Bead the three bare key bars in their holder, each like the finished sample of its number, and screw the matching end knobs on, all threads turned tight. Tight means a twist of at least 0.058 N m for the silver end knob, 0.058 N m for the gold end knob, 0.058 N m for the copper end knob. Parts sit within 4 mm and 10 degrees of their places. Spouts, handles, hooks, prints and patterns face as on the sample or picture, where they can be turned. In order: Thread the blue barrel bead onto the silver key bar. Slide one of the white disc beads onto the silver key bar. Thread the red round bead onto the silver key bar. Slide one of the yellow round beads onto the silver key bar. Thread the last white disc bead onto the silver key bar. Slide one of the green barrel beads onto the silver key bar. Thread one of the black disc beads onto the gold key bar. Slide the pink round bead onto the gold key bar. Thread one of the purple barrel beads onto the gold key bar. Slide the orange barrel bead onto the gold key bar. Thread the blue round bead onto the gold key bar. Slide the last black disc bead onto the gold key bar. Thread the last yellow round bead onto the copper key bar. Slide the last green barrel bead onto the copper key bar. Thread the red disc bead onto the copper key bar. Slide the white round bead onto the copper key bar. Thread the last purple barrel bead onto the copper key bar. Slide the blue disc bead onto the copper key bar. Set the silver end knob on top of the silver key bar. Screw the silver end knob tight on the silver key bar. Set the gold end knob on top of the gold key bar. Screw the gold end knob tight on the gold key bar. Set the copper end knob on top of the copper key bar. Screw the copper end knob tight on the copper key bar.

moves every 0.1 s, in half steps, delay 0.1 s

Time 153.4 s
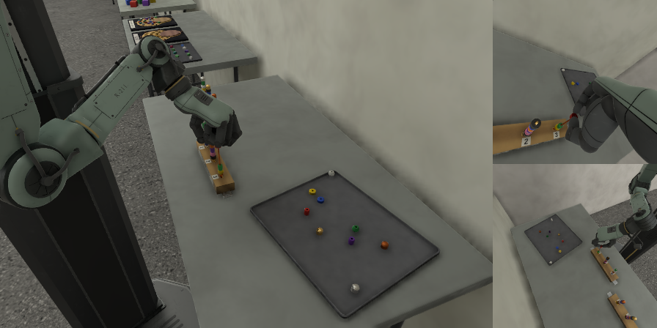C537 R484615425503600499596497473003t522539629i525569631m508554576r487551568e416576353

R500516500
R500520500
R500528500
R500536500
R500538502
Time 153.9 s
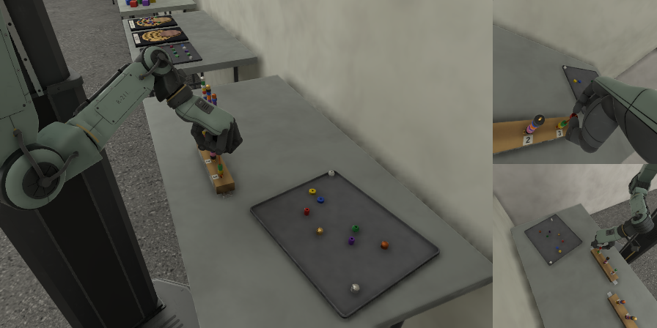C537 R484622425503600499596497473003t522539629i525569631m508554576r487551568e416575352

R500536502t501505498i501495497r500501500
R500528500t500502499i500498499
R500518500t500499500i500501500r500499500
R500508500r500499500
Rt500499500i500502500
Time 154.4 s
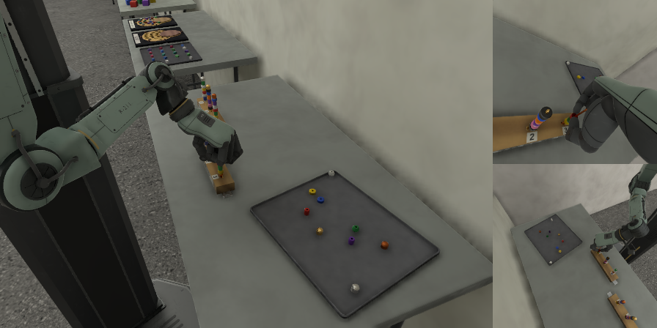C537 R484629425503600499596497473003t522539629i525569631m508554576r487551568e415575352

R500500500t500497500i499505500m500499505r500499504
Rt500495500i499507500m500500507r500499506
Rt500496500m500500507r500500508
Rt500499500m500500507r500499507
R500496500m500499506r500499505
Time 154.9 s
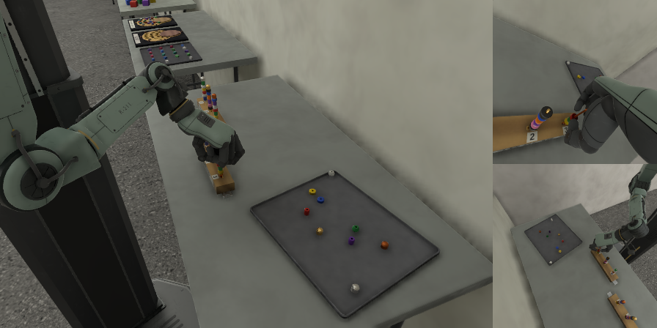C537 R484629425503600499596497473011t522534629i524577631m508553583r487550575e415575352

R500492500m500499505r500499503
R500482500
R500466500m500500501r500500501
R500446500
R504432501500498500500
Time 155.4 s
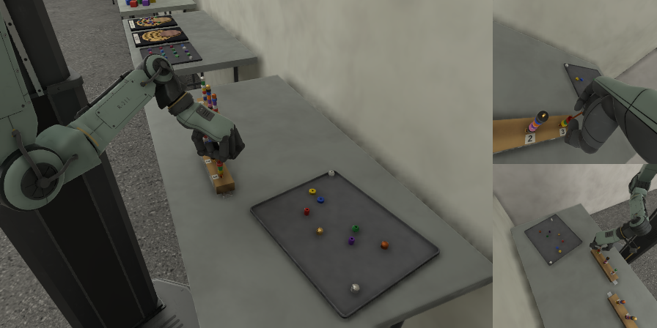C537 R484625425503600499596497473010t522535629i524577631m508552589r487548579e415575352

R534440501500488500500
R566462502500474502500
R585484503500466502500
R589498503500466500500
R590508504500466498500
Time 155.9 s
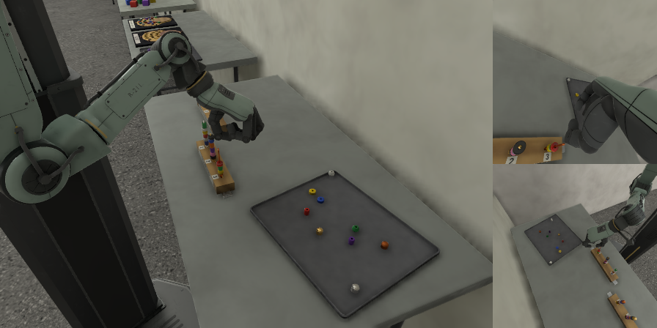C537 R496612426501600500599499489010t522535629i524577631m508552589r487548580e416576357

R589512503500464498500
R589516503500464498500
R590520504500464498500
R590526504500464500500
R589528503500466500500
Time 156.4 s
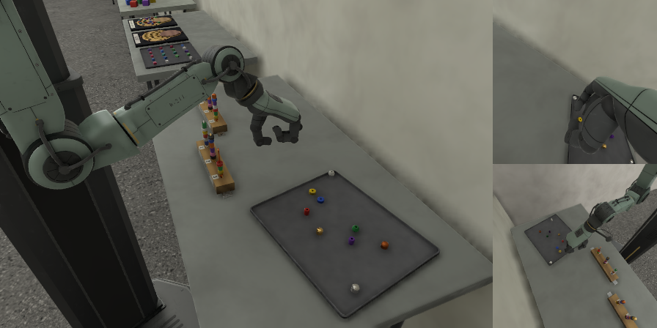C537 R523616427500600500596500527010t522535629i524577631m508552589r487548580e423576366

R589530503500466498500
R589536503502464498500
R587542503502466500500
R585546503500468500500
R574552503500472498500
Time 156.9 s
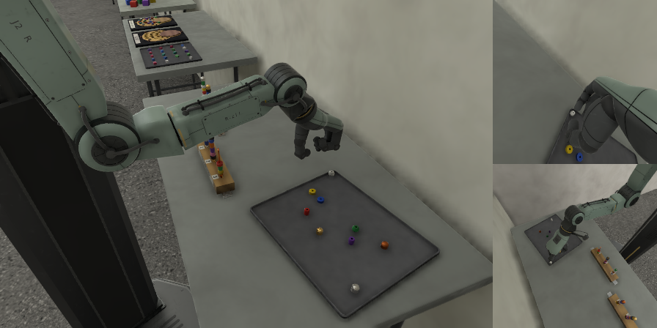C537 R547626428499600500583501556010t522535629i524577631m508552589r487548580e443574374

R558556503502476498500
R536552501502484500500
R516540500
R504524501500498498500
R500510500
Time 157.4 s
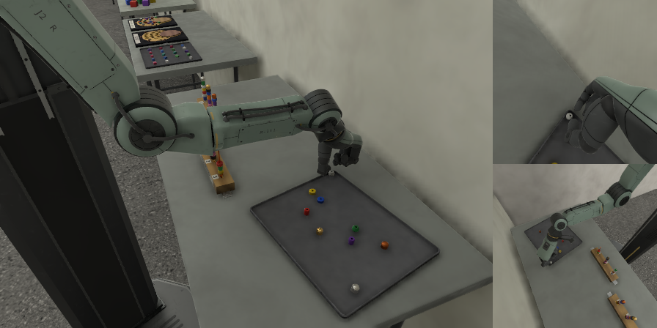C537 R559638428499600500573501569010t522535629i524577631m508552589r487548580e459568377

hold
hold
R503508507509500491500
R506516511519500481500t500502500i500498500
R501520506519500481500t500505500i500495500
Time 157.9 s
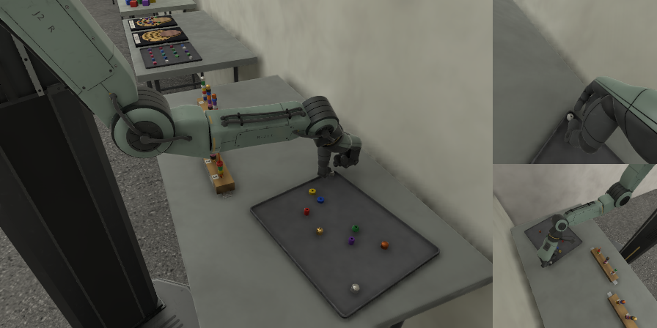C537 R559640429504600505572493569010t522535629i524577631m508552589r487548580e459569377

R498520500514500486500i500495500
R500516498507502491500i500494500
R500512498i501494500
Rt500501500i501494500
Rt500503500i501494500
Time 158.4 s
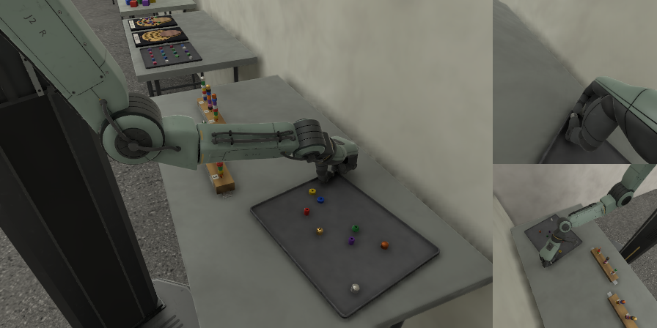C537 R560644430514598513572481567001t522540629i524569631m508552589r487548580e455570375

Rt500501499i500499499
Rt501503497i501497497m500500497r500500497
Rm500500496r500500496
Rt501505498i501495498m500500496
Rm500500496r500500497
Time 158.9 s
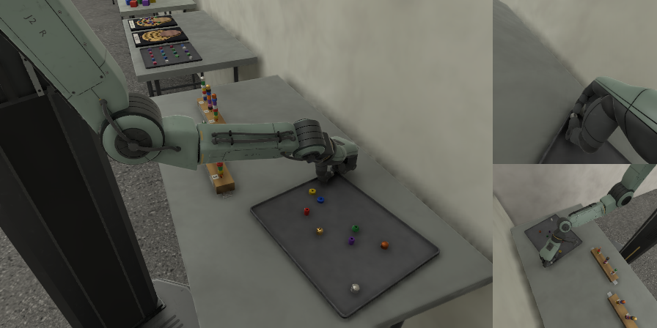C537 R560644430514598513572481567002t522539628i525568631m508552586r487548576e454570375

Rm500500496r500500497
Rm500500496r500500497
Rm500500496r500501497
R500496500
R498482500m500501498r500501498
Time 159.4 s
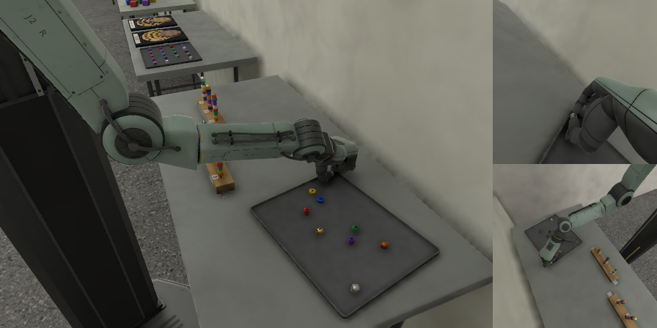C537 R560644430514598513572481567001t522539629i525567631m508552580r487549572e455570375

R496466499
R488448500m500501499r500501498
R476434498500504500500
R454430497500508500500
R436434496500510500500
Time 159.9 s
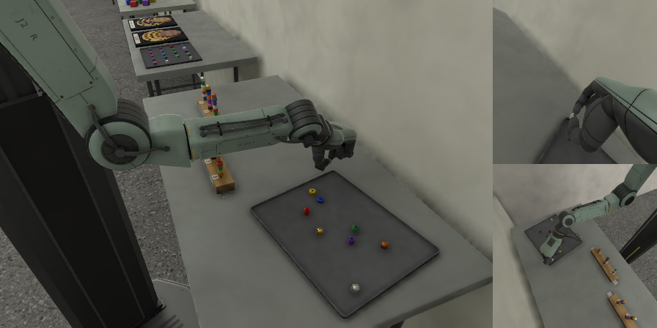C537 R556631430514598513573481566002t522539629i525567631m508553578r487551569e449572373

R422442496500512500500
R411450497500512502500
R408458496500514502500
R406462494500514502500
R402468493500514500500
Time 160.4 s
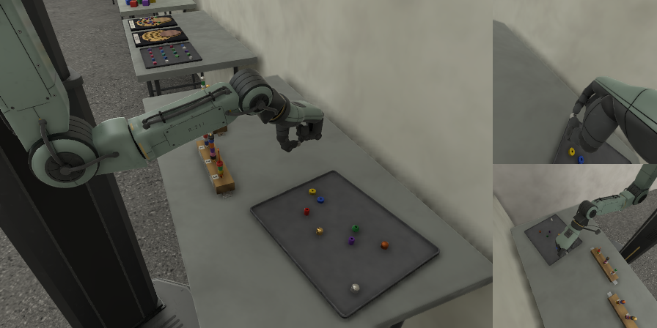C537 R533617428516598511580481556002t522539629i525567631m508553578r487551569e427576367

R402474495500516500500
R400480495500516502500
R400484495500514502500
R402490495500514502500
R404496495500514502500
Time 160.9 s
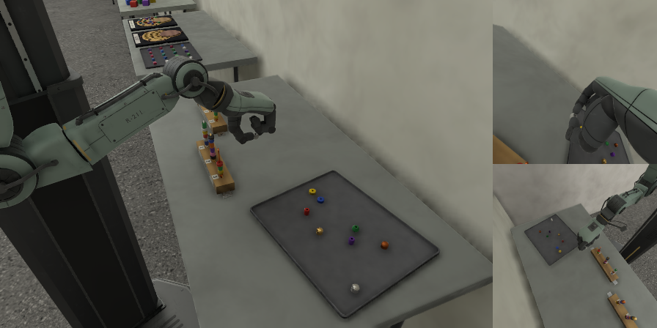C537 R506610427518598508588481544002t522539629i525567631m508553578r487551569e406575354

R411504497500514502500
R421514498500512502500
R442520497500508500500
R466524499500504500500
R484520500
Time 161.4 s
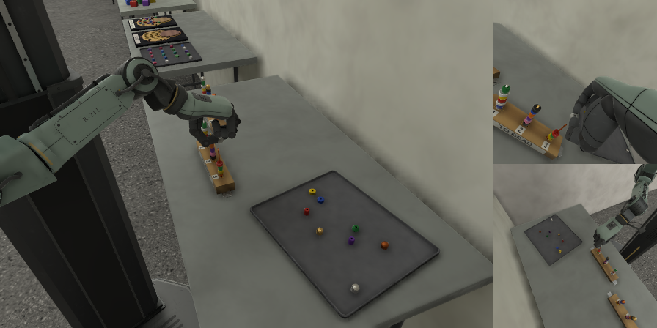C537 R486612425519598507592480534002t522539629i525567631m508553578r487551569e402570336

R496510501500500502500
hold
R500500500
hold
R500502498
R500504498
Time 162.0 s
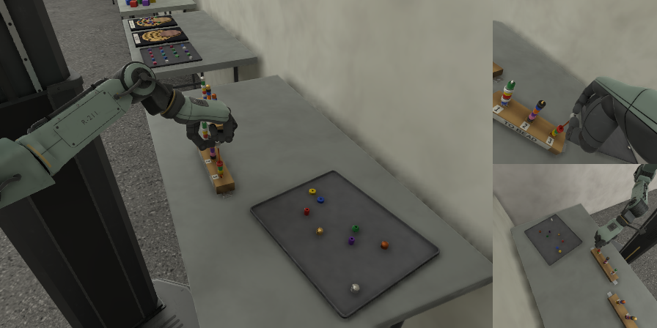C537 R485614425518598506592481534002t522539629i525567631m508553578r487551569e402570334

R498508500
R498510500
R500508500
hold
hold
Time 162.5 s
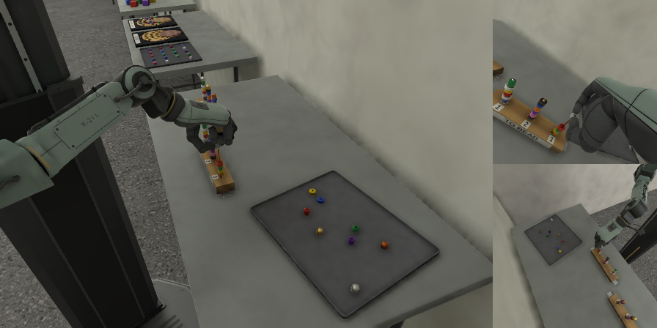C537 R484616425518598506592481534002t522539629i525567631m508553578r487551569e402570334

R500508500
R500518500
R500526500
R500530500
R498530500
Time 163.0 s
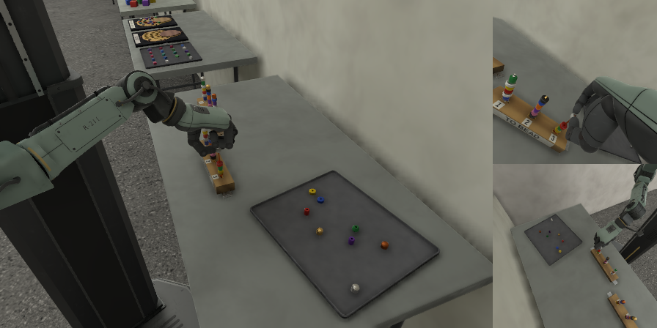C537 R485619425518598506592481534002t522539629i525567631m508553578r487551569e402570334

R498528500t501504499i500497499
R500522500t500501500i500499500
R500516500t500499500i500500499
Ri500501500
Rt500498500
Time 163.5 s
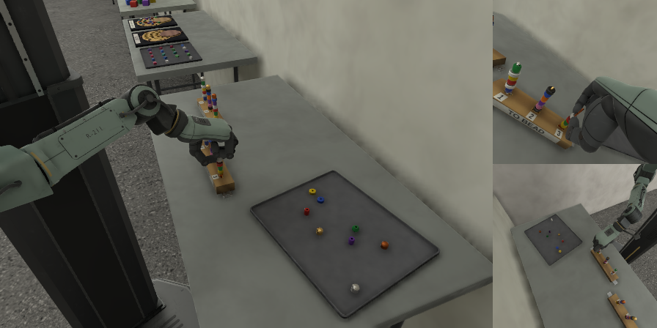C537 R485626425518598506592481534002t522539629i525568632m508553578r487551569e402570334

R500500500t500498500i500502500m500500501r500500501
Rt500496500i499507499m500499506r500499505
Rt500496500i499508499m500499508r500499507
Rt500498500m500500507r500499507
Rt500501500m500500505r500499505
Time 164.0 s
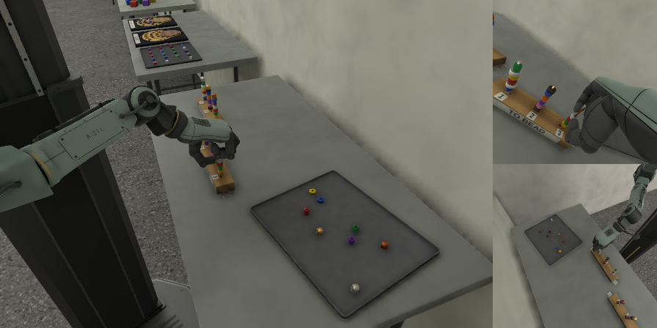C537 R485627425518598506592481534009t522535629i524574631m508552583r487550574e402570334

R500498500m500500504r500499503
R500494500
R500480500r500500501
R500466500
R507448495
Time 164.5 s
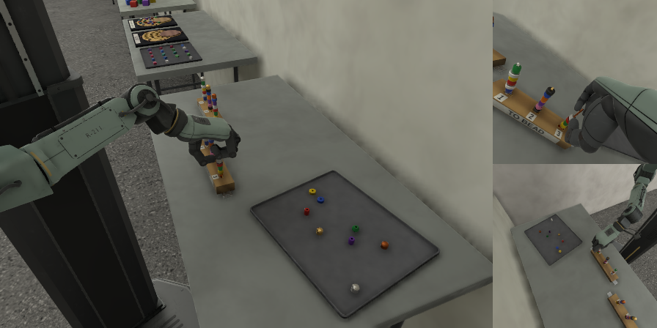C537 R485625425518598506592481534009t522536629i524577631m508552589r487548579e402570334

R516436488500500502500
R532450477
R546476466499500504500
R552492461499500504500
R557496458497500504500
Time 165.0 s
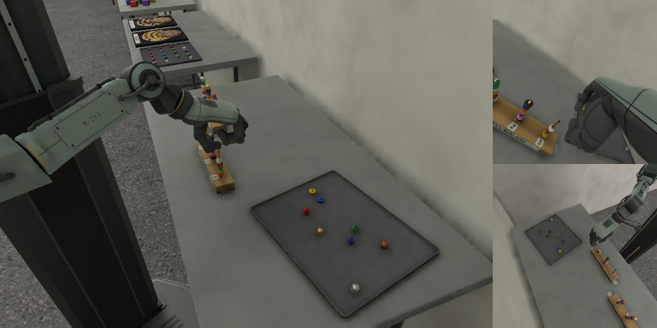C537 R491613420516599506592483534009t522536629i524577631m508552589r487549579e398570339

R559500456
R559504456497500504500
R562508451497500504500
R571510448497500504500
R575514443497500504500
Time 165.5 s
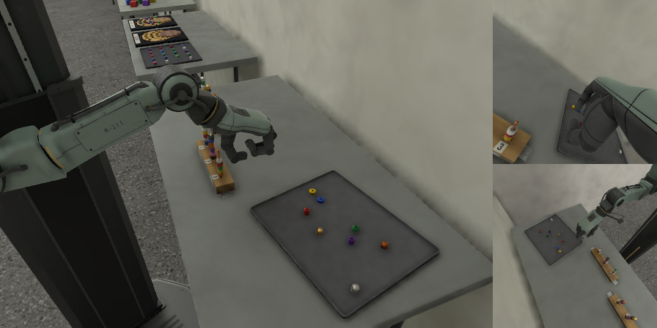C537 R505613410512599505593487535009t522536629i524577631m508552589r487549579e397573353

R580518439497500506500i500499500
R584522438497502506500
R584522438495502505500
R582526438495500505500
R582530438497500504500
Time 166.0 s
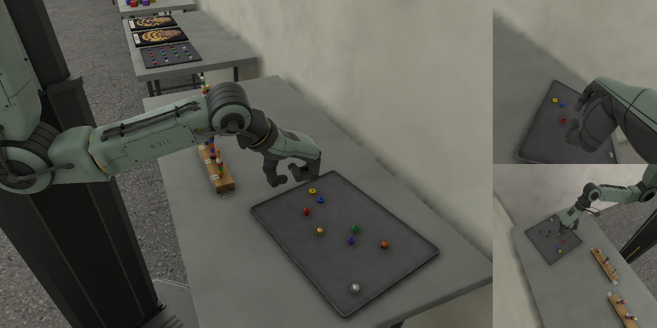C537 R529618391506600503593493535009t522536629i524576631m508552589r487549579e415576364

R580536439497500504500
R578540441495500503500
R573546446495500503500
R562550455497500504500
R543550468
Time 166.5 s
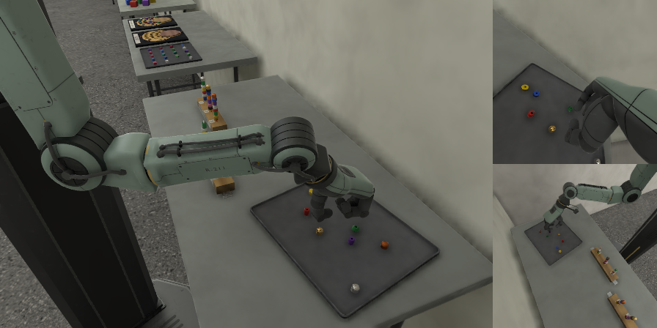C537 R551629375501600501593499536009t522536629i524576631m508552589r487549579e438575364

R523544483498502500500
R509530495
R502512500
hold
hold
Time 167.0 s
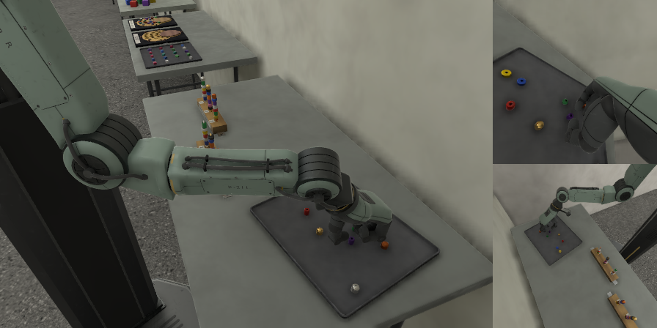C537 R558638370500600500594500535009t522536629i524576631m508552589r487549579e446573363

hold
R504510503
R507520505t500501500i500498500
R507524505t500504500i500495500
R502524502i500495500
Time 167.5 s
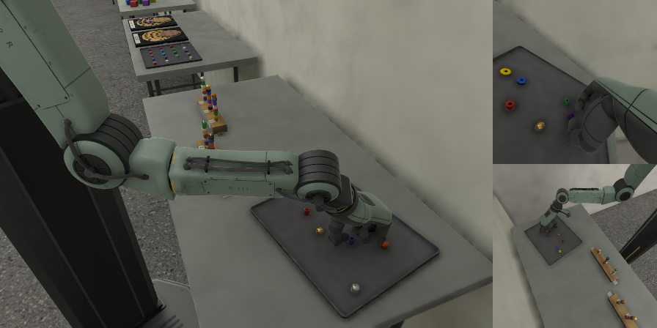C537 R558641370500600500594500535008t522536629i524576631m508552589r487549579e447573363

R500518500t500503500i501495500
R500510500t500502500i501495500
R500504500t500503500i501495500
Rt500499499i500499499
Rt500501498i500498498m500500497r500500498
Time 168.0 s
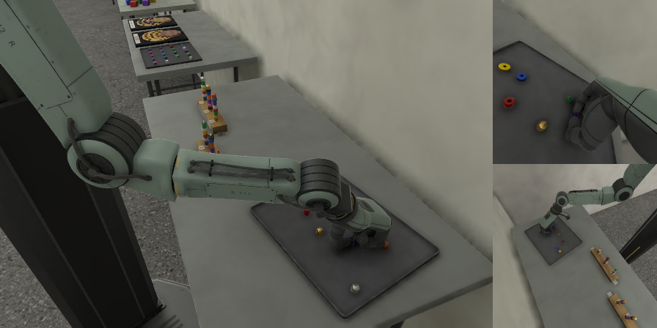C537 R559645371500600500594500535001t522540629i525569631m508552589r487549579e448573363

Rt500502498m500499496r500500496
R500498498t501504499i501496499
R500484500m500500496r500500496
R498466502m500500496r500500497
R486446510t500504499m500500496r500500497
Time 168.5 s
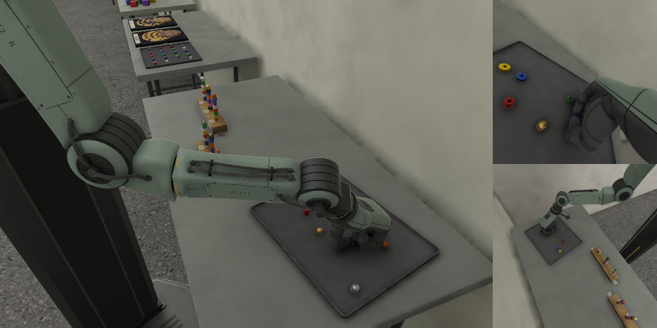C537 R559643371500600500594500535000t522541628i525568631m508552585r487549575e447573363

R473432520m500500496r500501497
R454430534r500501497
R439436543
R427446552t501504499m500501498r500501498
R423454557
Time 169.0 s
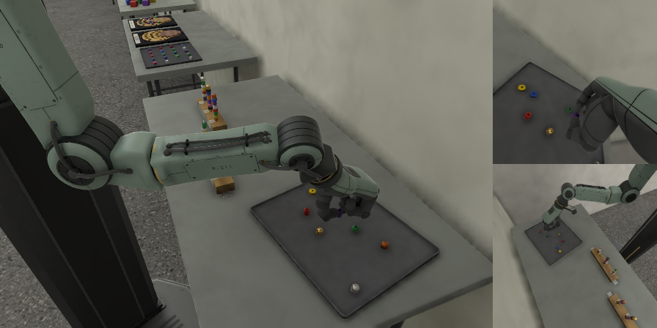C537 R549626377501600500594499535000t522541628i525568631m508552579r487550570e436575365

R420460559
R420466559
R418472560
R418474562
R416478562
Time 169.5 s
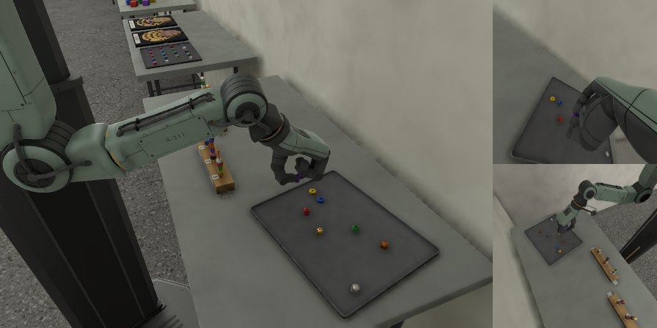C537 R528616393501600500594499535000t522541629i525568631m508553578r487550569e417576364

R416482562
R418486560502500502500
R420490559
R423494557
R427498554
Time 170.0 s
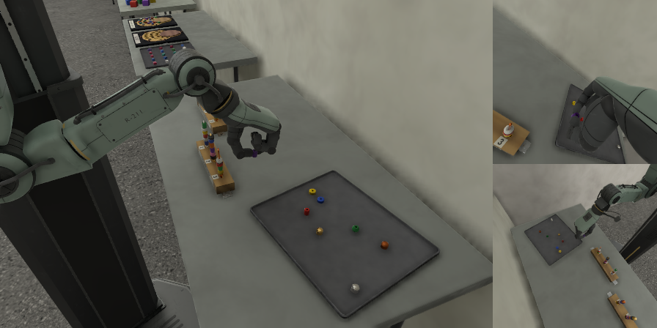C537 R505611410501600500594500535000t522541629i525568631m508553578r487550569e404574356

R429502552
R434510549
R447518541
R466524525
R482520513
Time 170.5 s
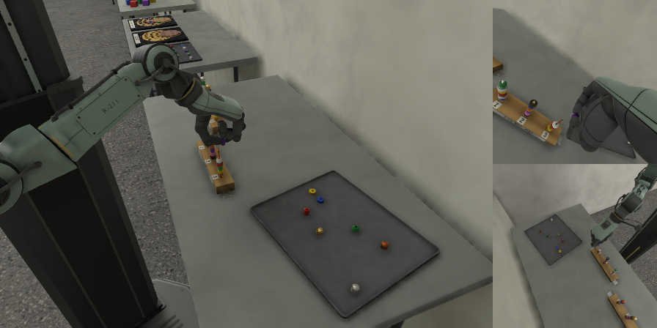C537 R487612423501600500594500535000t522541629i525568631m508553578r487550569e404573345

R493510505
hold
Rt502503499i500496498
hold
R502502500
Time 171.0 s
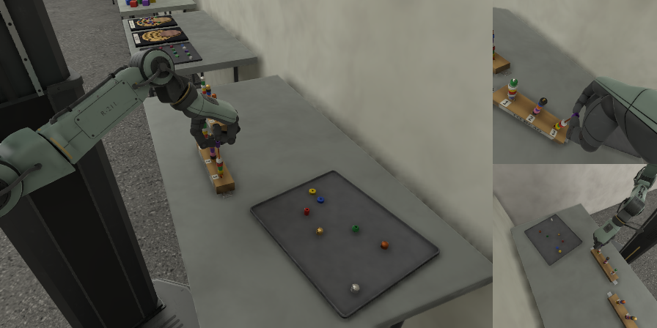C537 R484615425500600500594500535000t522541629i525568631m508553578r487550569e405573344

R502504502t500502499i500497499m500500501r500500501
R500508502i500498499m500500502r500500502
R500510502m500500503r500500503
R500512500r500499502
R500516500m500500502r500499502
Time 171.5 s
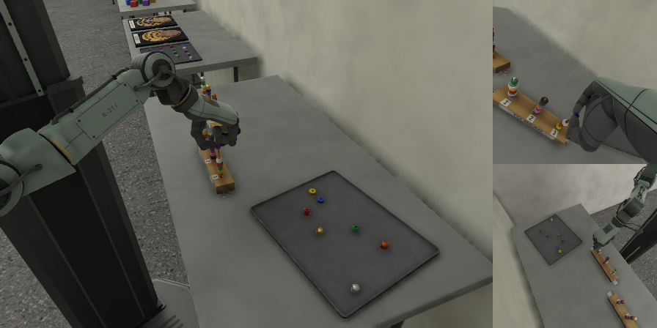C537 R484617425500600500594500535001t523541629i524568631m508553580r487550571e405573344

R500522500
R500526500
R500524500t500501499i500499499
R500520500t501500500i500500501m500500499r500500499
R500512500t500499500i500501500
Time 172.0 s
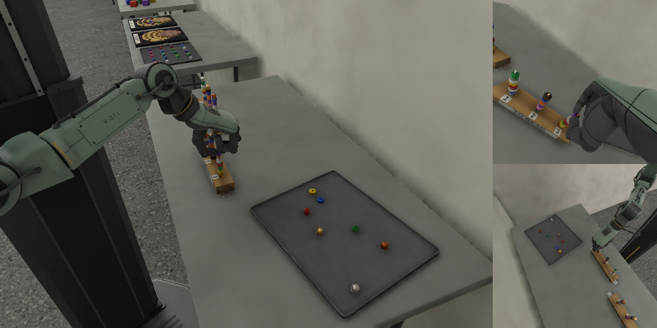C537 R484623425500600500594500535001t523540629i524568631m508553581r487549573e404573343

R500506500i500501500
Rt500499500i500501499
Rt500499500i500502500
Rt500495500i499505500m500500501r500500501
Rt500493500i499509500m500500505r500499504
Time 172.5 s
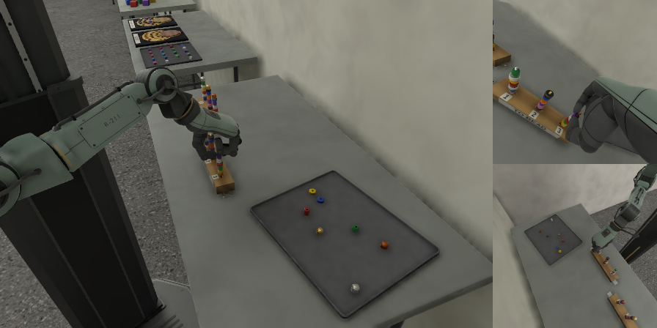C537 R484624425500600500594500535004t523539629i524570631m508553581r487549572e404572343

Rt500495500m500500506r500499506
Rt500499500m500500506
R500498500t500501500i500501500m500500504r500500503
R500494500r500500502
R500482500
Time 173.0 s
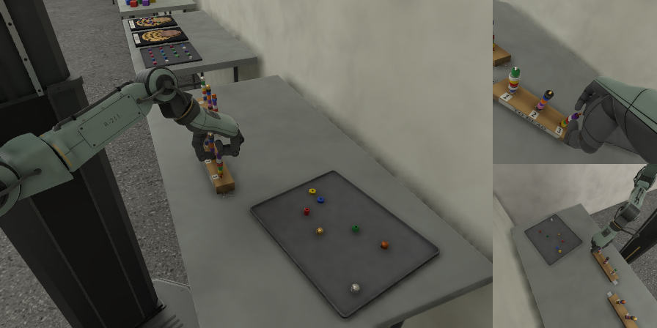C537 R484624425500600500594500535013t523534629i523579631m508553588r487548578e404572343

R500468498
R513454496m500500501
R530446490
R555460482
R577484473
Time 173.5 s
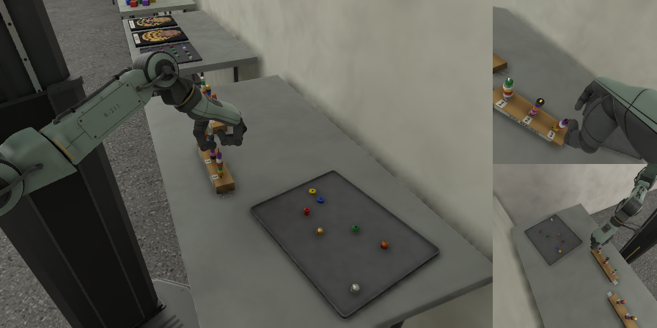C537 R487614424500600501594500535013t523534629i523579631m508553590r487548579e405573346

R590502469
R594512466500500498500
R596518466
R596524466499500496500
R594530466
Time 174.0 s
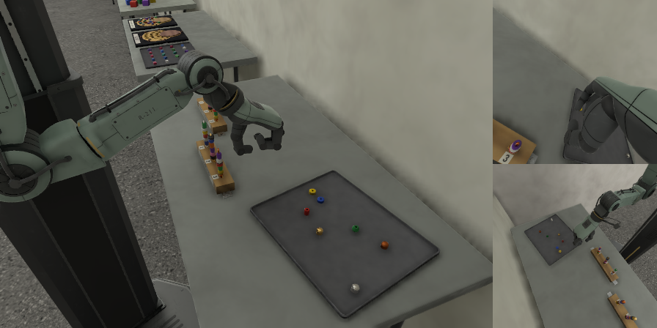C537 R511615416500600501594500535013t523534629i523579631m508553590r487548579e411576359

R592536467
R590544469
R587550471501500496500
R575554475
R560558479
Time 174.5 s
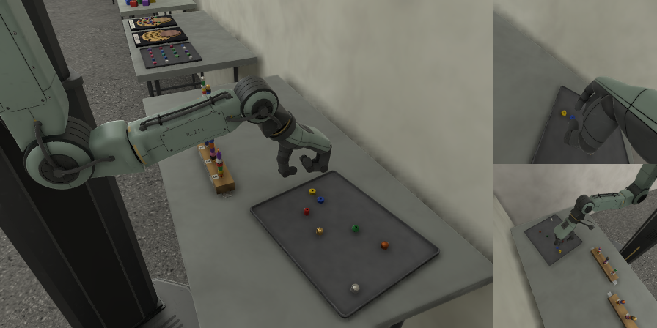C537 R537625407501600501593499536013t523534629i523579631m508553590r487548579e428576367

R539554486
R519544495
R504530501
R500512502
hold
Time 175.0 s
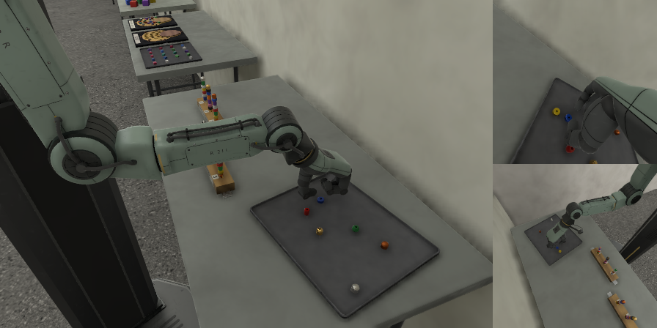C537 R547638403502600501593498536013t523534629i523579631m508553590r487548579e435575368

hold
R500502500
R506510503
R509518505t500501500i500498500
R508522503t500505500i501494500
